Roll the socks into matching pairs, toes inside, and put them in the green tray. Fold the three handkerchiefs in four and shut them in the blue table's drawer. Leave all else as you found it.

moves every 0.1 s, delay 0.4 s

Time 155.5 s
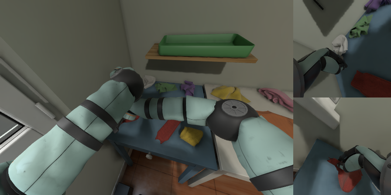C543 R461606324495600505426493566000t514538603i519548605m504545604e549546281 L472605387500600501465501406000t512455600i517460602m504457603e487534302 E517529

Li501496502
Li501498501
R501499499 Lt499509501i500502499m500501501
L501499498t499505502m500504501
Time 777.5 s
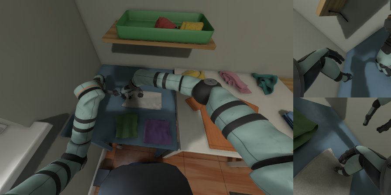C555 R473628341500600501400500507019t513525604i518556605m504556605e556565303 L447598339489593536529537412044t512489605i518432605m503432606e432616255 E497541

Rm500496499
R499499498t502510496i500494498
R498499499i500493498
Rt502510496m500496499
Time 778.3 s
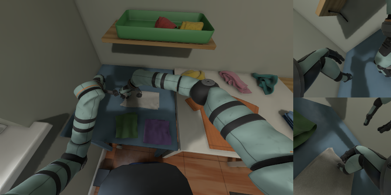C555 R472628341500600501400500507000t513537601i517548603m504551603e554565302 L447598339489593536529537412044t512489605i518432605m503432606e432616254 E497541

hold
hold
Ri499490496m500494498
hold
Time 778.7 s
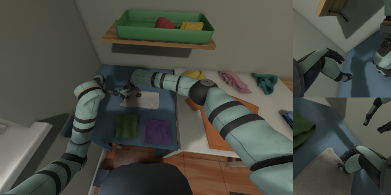C555 R471628341500600501400500507000t513536601i518548604m503551604e553566302 L447598339489593536529537412044t512489605i518432605m503432606e432616254 E497541

R500500499
Rt502514494
R500500499
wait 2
Ri499489496
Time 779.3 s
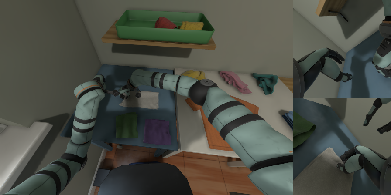C555 R471628341500600501400500507000t513536602i518548604m503550604e553566302 L447598339489593536529537412044t512489605i518432605m503432606e432616254 E497541

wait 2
R501495496500501501500
R501489493499501502500
R503483493499501503500e512491503
R505480493499501504500e515490503
R507480495500501505500e517494502
R510481497500500506500e518497501
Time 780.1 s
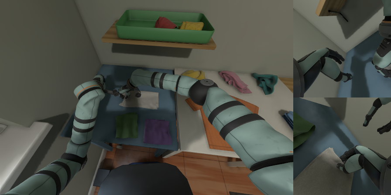C555 R471627340499600501400499508000t513536602i518548604m503550605e555564303 L447598339489593536529537412044t512489605i518432605m503432606e432615254 E497541

R513484499500500506500
R515486499500500506500
R516489499500500507500
R516492498500500507500
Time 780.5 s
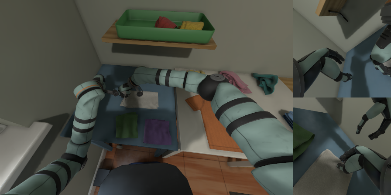C555 R473619338493600501401493509000t513536602i518548604m503550605e563560304 L447598339489593536529537412044t512489605i518432605m503432606e432615254 E497541

R517494498501500508500
R519495499501499508500
R520496499500500508500
R520498498500500508500m501494497
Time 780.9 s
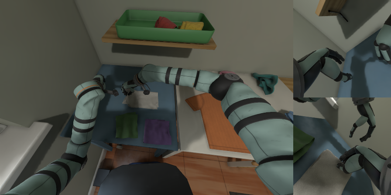C555 R479614338483599501402483509000t513537602i518548604m503550605e574561303 L447598339489593536529537412044t512489605i518432605m503432606e432616254 E497541

R520500498501500509500i499488495
R520501498501500509500
R521504498500500508500
R521507498500500508500
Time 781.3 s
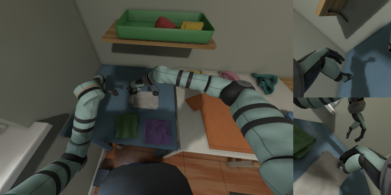C555 R487612338471596502405471509000t513537602i518548605m503550605e584567299 L447598339489593536529537412044t512489605i518432605m503432606e432616254 E497541

R517506498501500507500
R512504499501500505500
R506502499
hold
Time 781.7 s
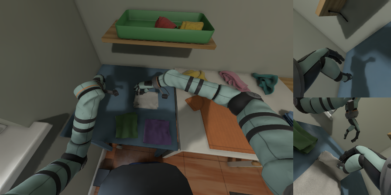C555 R495614337459591503409459508000t513537602i519548605m504550605e593576292 L447598339489593536529537412044t512489605i518432605m503432606e432616254 E497541

hold
hold
hold
hold
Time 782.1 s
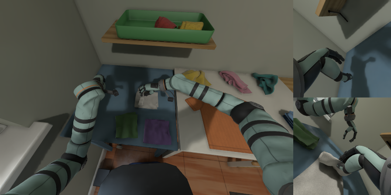C555 R500616337453588504412453508000t513537602i519548605m504550605e595580289 L447598339489593536529537412044t512489605i518432605m503432606e432615254 E497541

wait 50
R502500499500500501500
R505502499
R508504498500500502500
R511505498500500503500
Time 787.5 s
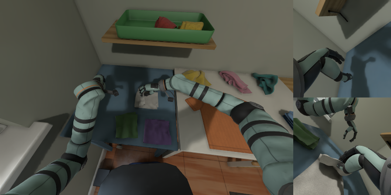C555 R500616337454589504412453508000t513537602i519548605m504550605e595580289 L447598339489593536529537412044t512489605i518432605m503432606e432616254 E497541

R513507498500500503500
R513507498e505507493
R511507497500500502500e504505494
R511507498
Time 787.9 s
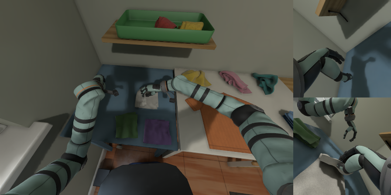C555 R502618337452587504413451508000t513537602i519548605m504550605e596581287 L447598339489593536529537412044t512489605i518432605m503432606e432615254 E497541

R511508498501500501500
R511509498
R509506498500500501500
R506503498
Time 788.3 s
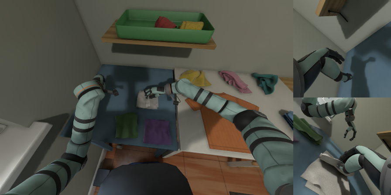C555 R508622337448586504415448508000t513537602i519548605m504550605e600585282 L447598339489593536529537412044t512489605i518432605m503432606e432616254 E497541

R502501499
R500500499
hold
hold
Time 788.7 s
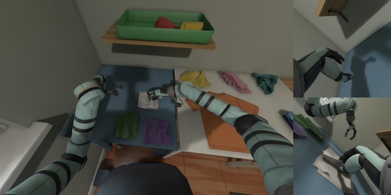C555 R512625336447585504416447508000t513537602i519548605m504550605e601588280 L447598339489593536529537412044t512489605i518432605m503432606e432616254 E497541

R500498499500500498500
R499497499500500496500i498489495
R499497499500500494500t501512495i498490496m500494498
R499496500500500492500m500495498
R498496499499500491500t501507498i500493498m500496499
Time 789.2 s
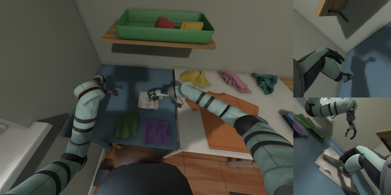C555 R512626336447585504415447508000t513537602i519548605m504550605e601588280 L447598339489593536529537412044t512489605i518432605m503432606e432615254 E497541

R498496499499500490500t501497501i501499500m500501500
R498496499499500489500t500489502i501505500m500504500
R498496499499500489500t500490502i500503500m500503500
R498496499499500490500t500487502i500508501m500506501
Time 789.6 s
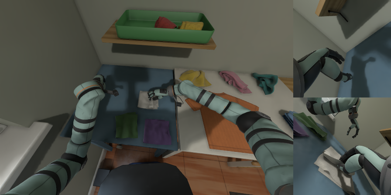C555 R512625336457590504410456508000t513537602i517549605m504549605e601582284 L447598339489593536529537412044t512489605i518432605m503432606e432616254 E497541

R499497499499500492500t500495501i500503501m500502501
R499498499500500494500t500493500i500507500m500506500
R499498499500500494500t500499500i500501500m500501500
R500498499499499494500t500494500i500506500m500506500
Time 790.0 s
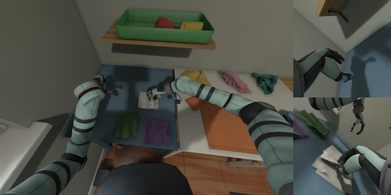C555 R512624336471596502405471509012t513528604i518552605m503552605e600574289 L447598339489593536529537412044t512489605i518432605m503432606e432615254 E497541

R500498499499499495500t500498500i500501500m500502500
R500498499500500495500t500493500i500507500m500507500e495490506
R499498499500500495500t500499500i500501500m500501500
R500498499500500495500t500494500i500506500m500506500
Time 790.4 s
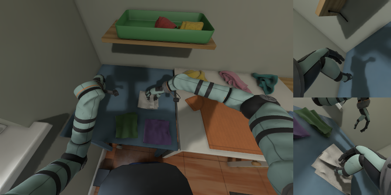C555 R512624336481598502402481509023t513522605i518557605m503557605e598570291 L447598339489593536529537412044t512489605i518432605m503432606e432616254 E497541

R500499499500500496500t500499500i500501500m500501500
R500498499500500497500t500493500i500507500m500507500
R500498499500500497500t500499500i500501500m500501500
Rt500494500i500506500m500506500
